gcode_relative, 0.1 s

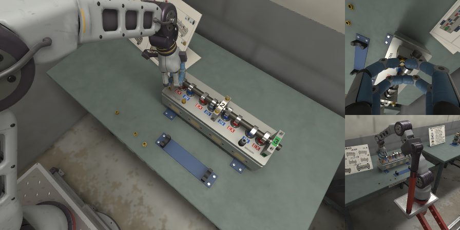R 878 12 1058, 10 -17 -98, 88 47 1, 8, tips 21 -12 130, 18 12 131, -18 5 129, -18 -4 129. Base. Camera 558 -249 1639, 32 28 -91, 65 -76 -1

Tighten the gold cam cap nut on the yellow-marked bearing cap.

G91 G1 X-4.4 Y-0.5 Z-0.1 A0.1 B0.2 C-12.6 S0.0
